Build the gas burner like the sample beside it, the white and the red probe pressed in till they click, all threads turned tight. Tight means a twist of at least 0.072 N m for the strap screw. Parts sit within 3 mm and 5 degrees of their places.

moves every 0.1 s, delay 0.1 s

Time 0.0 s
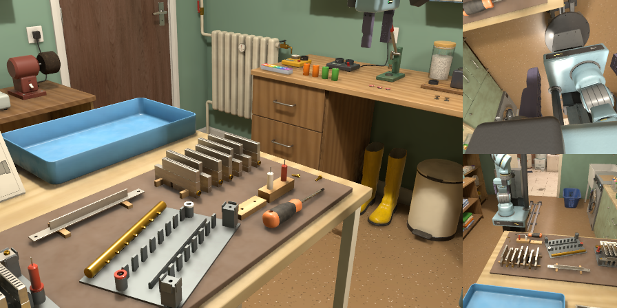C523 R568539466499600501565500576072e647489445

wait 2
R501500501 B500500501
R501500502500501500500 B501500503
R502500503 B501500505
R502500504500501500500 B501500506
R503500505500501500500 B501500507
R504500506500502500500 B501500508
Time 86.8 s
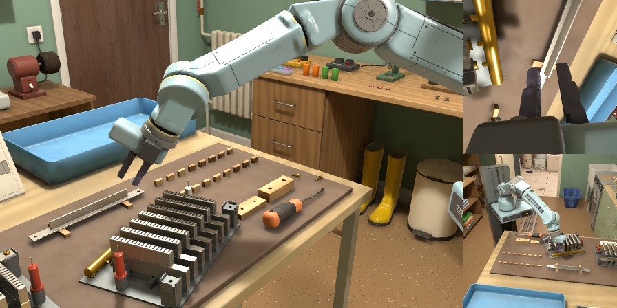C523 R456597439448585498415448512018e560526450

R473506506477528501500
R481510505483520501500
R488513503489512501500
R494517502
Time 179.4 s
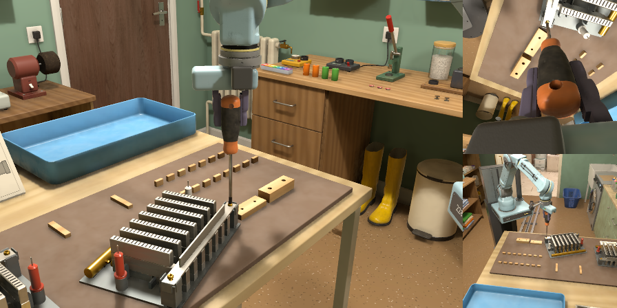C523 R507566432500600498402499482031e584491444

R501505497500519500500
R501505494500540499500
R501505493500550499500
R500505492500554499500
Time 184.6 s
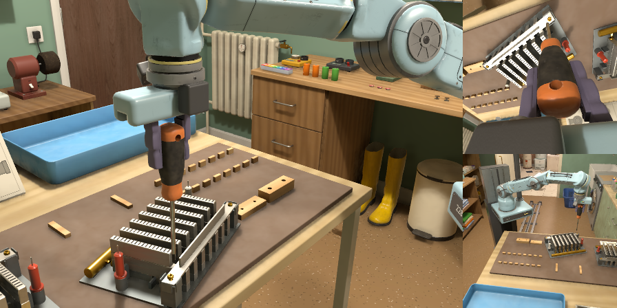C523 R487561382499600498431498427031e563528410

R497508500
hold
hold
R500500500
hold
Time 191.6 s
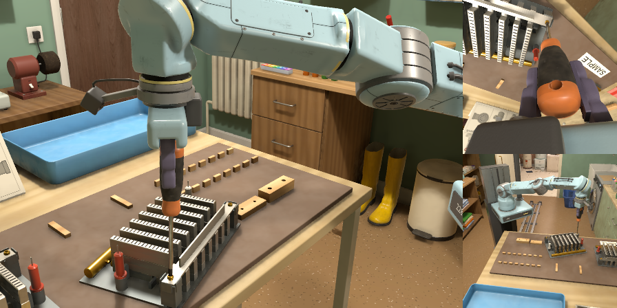C523 R484566382497600498517498402031e561536405

R498500497503451502500e504496496
R498499494504448502500
R498499493504446502500e502500498
R498501494504448502500e506495492
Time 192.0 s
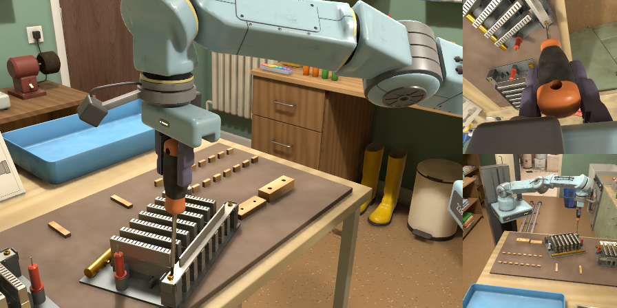C523 R483565380494600500577505437031e561536404

R501499492504448502500e507493490
R502500493505446502500e508490489
R503500493505446501500e509489490
R504500493505448500500
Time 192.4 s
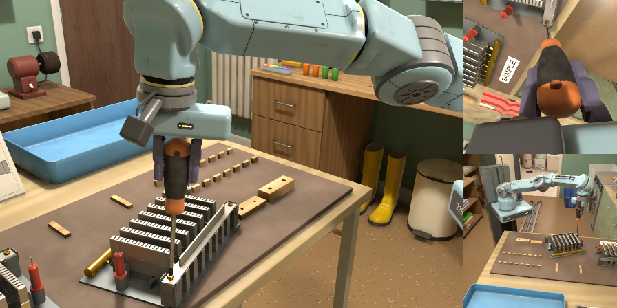C523 R483565377490600500599510513031e564532400

R504500494505448500500
R504501496505448500500
R505500497504449500500
R505500498504449499500
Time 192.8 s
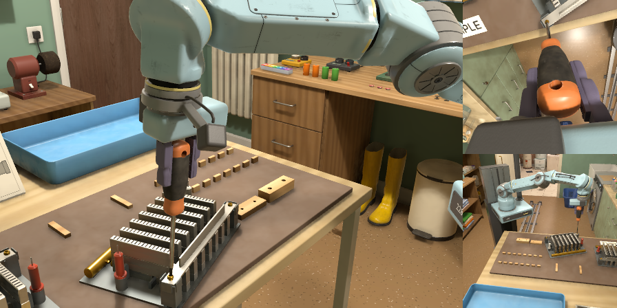C523 R484565375489599500560507579031e567528397

R505500499504449499500
R504500500503449499500
R504500502503450499500
R503500503502451498500
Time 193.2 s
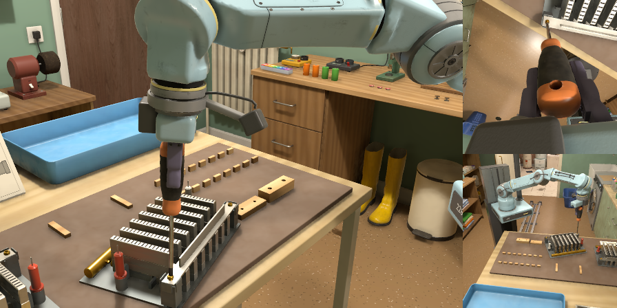C523 R486565374491600498487501599031e569524398

R503499504502452498500
R501500505502451499500
R501500505501451500500
R500500506501452500500
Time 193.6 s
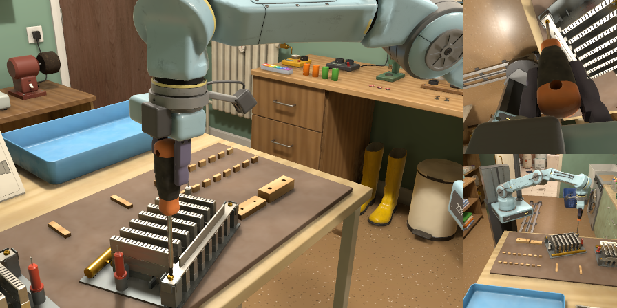C523 R487565376495600497424498564031e567523401

R500500506501454500500
R499500506500454500500
R498500506500454500500
R498502504500467500500
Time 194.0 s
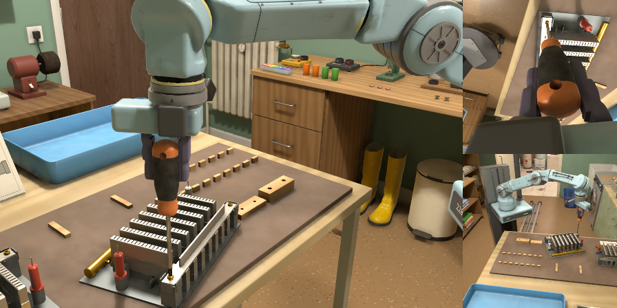C523 R487565379497600496400497499031e566524405

R499505501500491500500
R501505498499514500500
R501505495499533499500
R501505493500544499500
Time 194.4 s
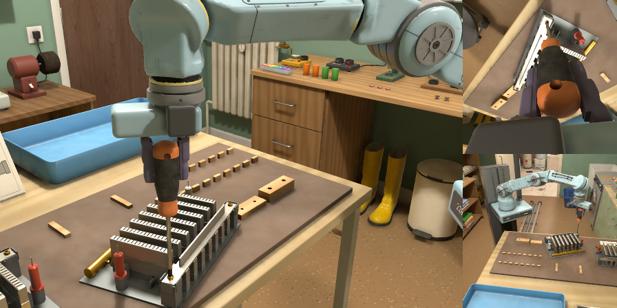C523 R487566380498600496402497479031e565524406

R501505492499548500500
R500505493499549500500
R499505493498550500500
R498505493498550500500
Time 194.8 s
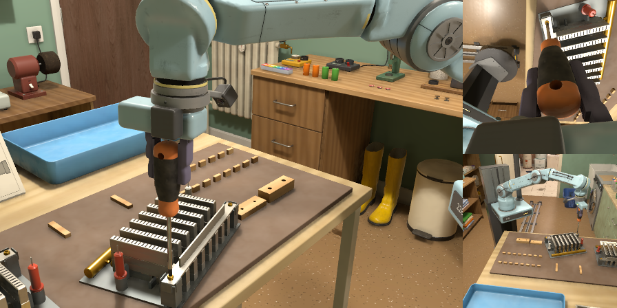C523 R488566377495600496411497546031e568522403

R498505494498550500500
R497505495498549500500
R496505497497550501500
R496505498496552501500
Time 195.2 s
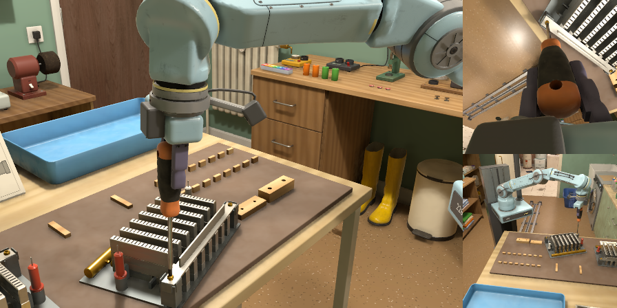C523 R487566375491600498465499594031e569523399

R495504499496552500500
R495504500496552500500
R495504502495552500500
R495504504495553500500
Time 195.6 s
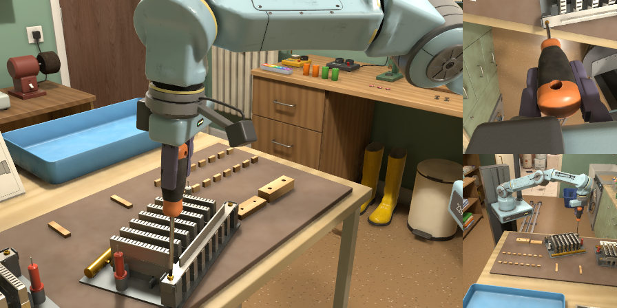C523 R485566374489599500541505591031e568526397

R495504505494555499500
R496504506494554499500
R497504506495554499500
R497505506495555498500
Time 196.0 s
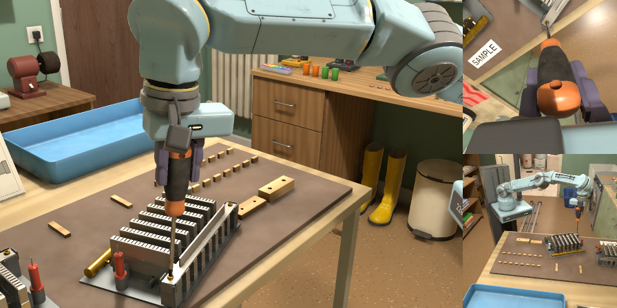C523 R483566377489599500594510534031e566530399

R498505507494555497500
R499505507495553497500
R500505506496554497500
R501505505496553497500
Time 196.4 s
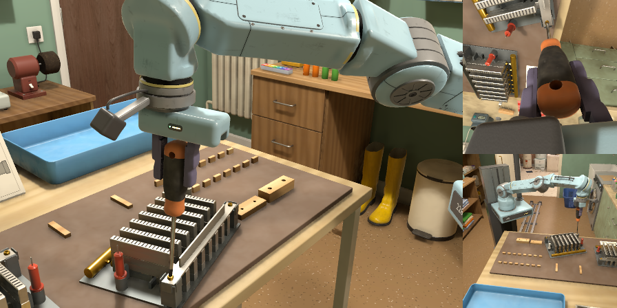C523 R482566380492600500589507455031e562535403

R502505504496552497500
R502505503496554496500
R502505501498544497500
R501504500499524498500
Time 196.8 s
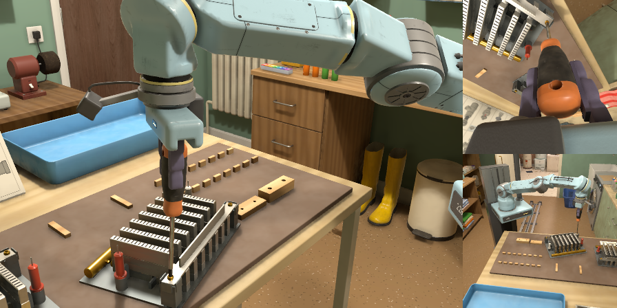C523 R483566382496600498531500405031e562535404

R500504499
hold
hold
R500501500500498500500
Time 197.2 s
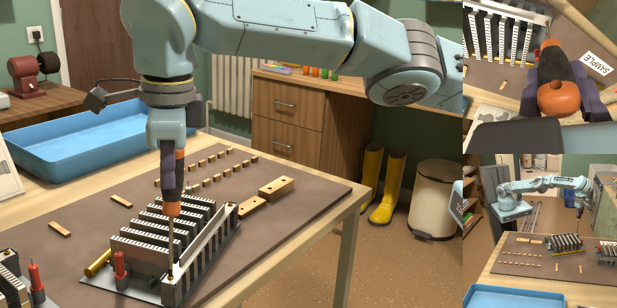C523 R484566382497600498511499401031e562535404

R500498499500492500500
R499497498501475501500
R498497498502458502500
R499498496502450503500
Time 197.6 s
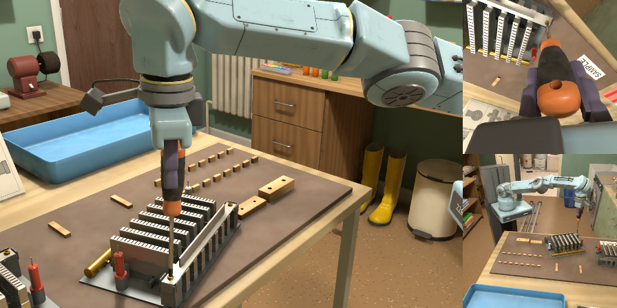C523 R484566382496600499529500404031e561535405

R499500494503450503500
R499499493504449502500
R498500494505448502500
R499501494505447502500
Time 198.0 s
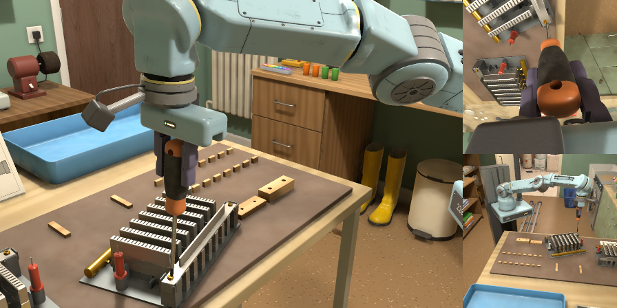C523 R483565379493600500587506451031e562535403

R502499491505447502500
R503499493505448501500
R503500494505446500500
R504500495505447500500
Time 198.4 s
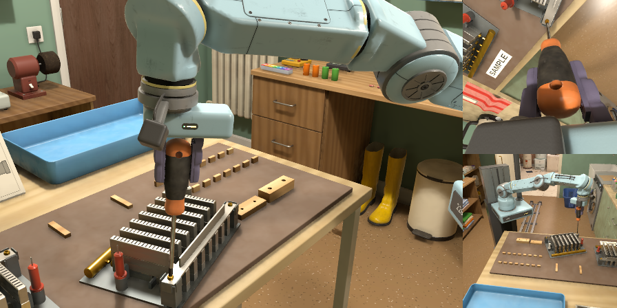C523 R483565377490599500595510530031e565531400

R505500496505447500500
R505500496504448500500
R505500497504450499500
R504500499504449499500
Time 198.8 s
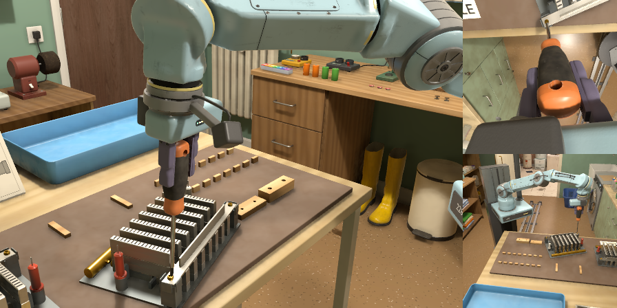C523 R485565375489599499544505590031e567526399

R504501501503450499500
R504500502503451499500
R503500503502451499500
R502500504502451499500
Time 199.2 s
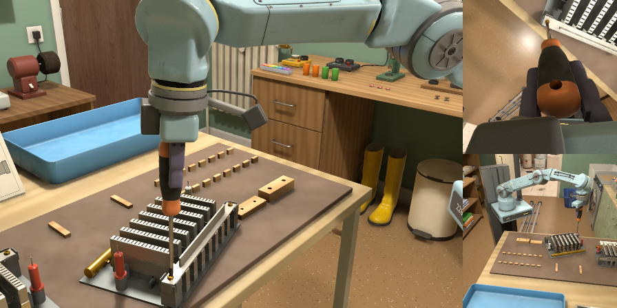C523 R487565375492600498470499595031e568523400

R502500505502451499500
R501499505501452499500
R500499506501453499500
R500500507501454500500
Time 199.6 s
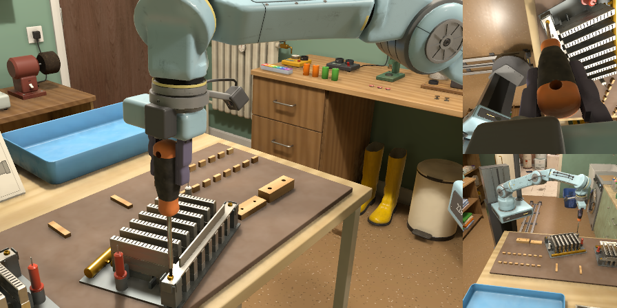C523 R488565377496600496413498549031e567523404

R499501506500453500500
R498501505500454500500
R498503504500468500500
R500504501500489500500
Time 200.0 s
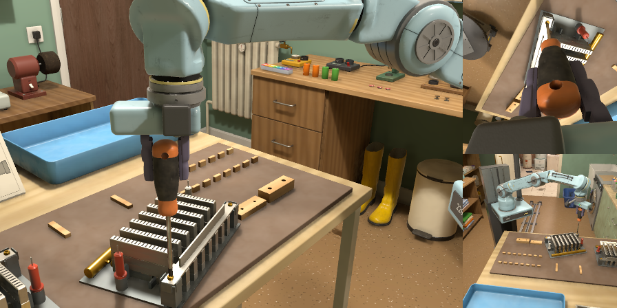C523 R487566380498600496402498481031e564525407

R501505498500513500500
R501505495499534499500
R501505494499544500500
R501505493499547500500
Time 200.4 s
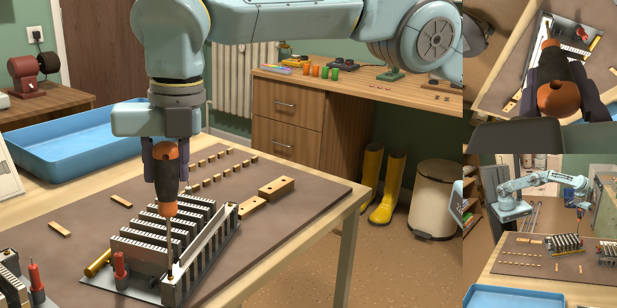C523 R487566379498600496400497494031e565524406

R500505493499547500500
R499505493499549500500
R498505494499548500500
R497505495498549500500
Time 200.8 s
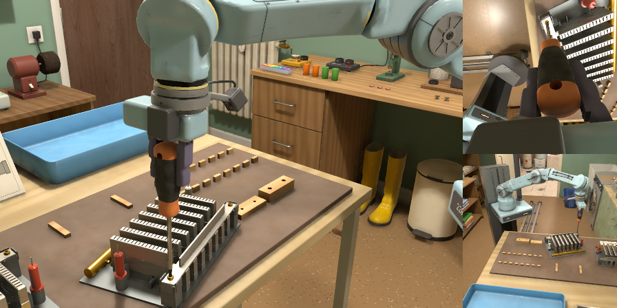C523 R488566376494600497421497561031e568521403

R497505496498549500500
R496504496497551500500
R496504498497552501500
R496504499496552501500
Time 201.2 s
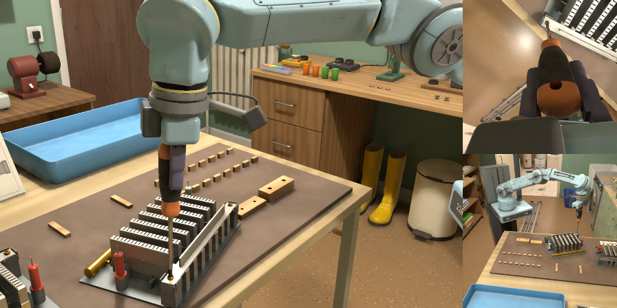C523 R486566375491600498482500598031e568523400

R495504501496551500500
R495504502495551499500
R495504503495554500500
R496504504495554499500
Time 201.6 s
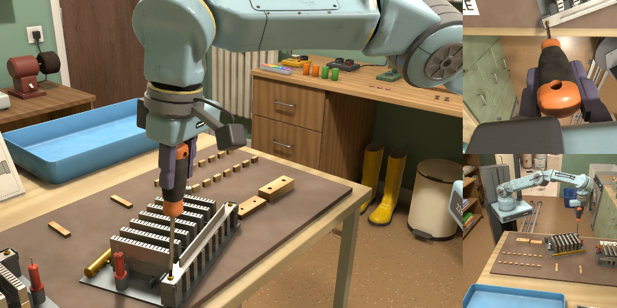C523 R484566375489599500556507583031e567526399

R496504505495555499500
R497504506494554499500
R497504507494554498500
R498504506494554497500
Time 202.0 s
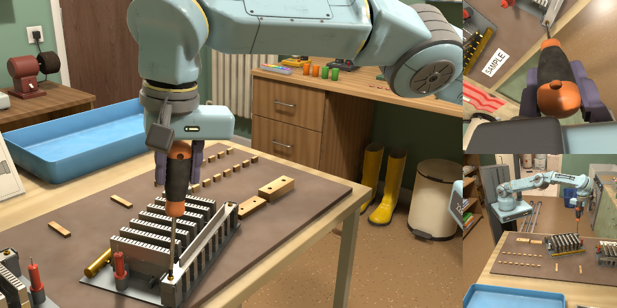C523 R483566377489599501598511516031e565530400

R499505506495554497500
R500505505496555497500
R501505505496552497500
R502505504496553497500
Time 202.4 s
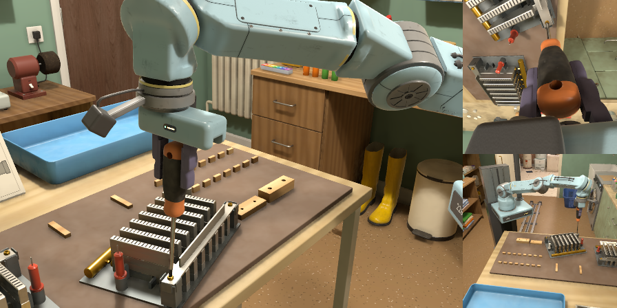C523 R483566380493600500580506440031e561536404

R502505503496554497500
R502504502497545497500
R501504500499525498500
R499504499500508499500
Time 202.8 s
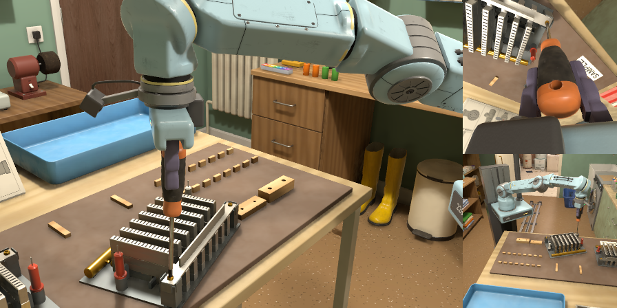C523 R484566382497600498517498402031e562534404

R499504499
hold
R500503499500500500500
R500499499500497500500
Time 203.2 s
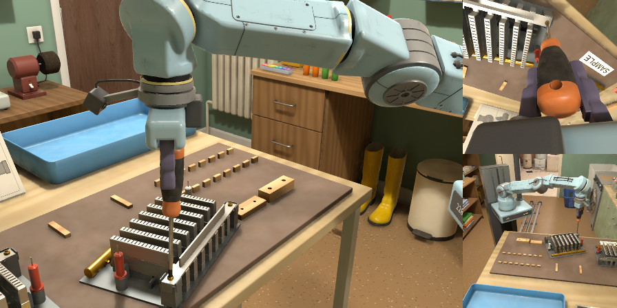C523 R484566382497600498511498401031e561535405

R500497499501487501500
R499497498501469502500
R499497497502455503500
R497499496503450503500
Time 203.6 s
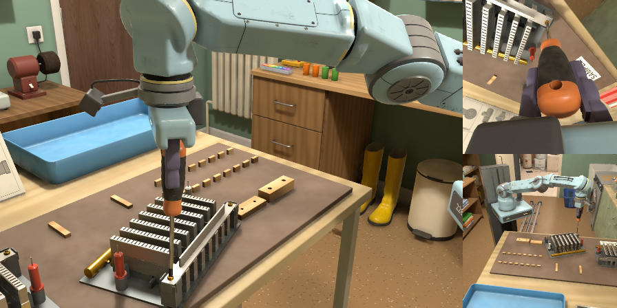C523 R484565382496600498535500406031e562533404

R498499494504447502500
R499500494505448502500
R499501493505447502500
R501499492504447502500
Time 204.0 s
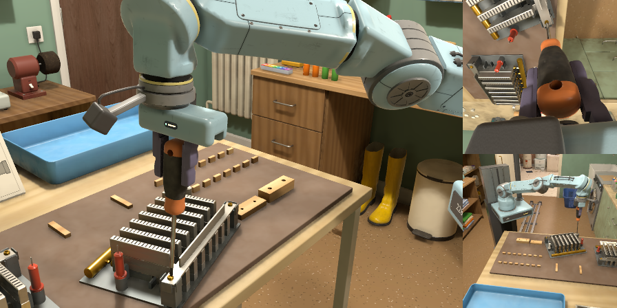C523 R483565380492600500591507458031e562535404

R502499493504446501500
R503500493505447501500
R503500494505448501500e509489489
R505500494505447500500e510490491
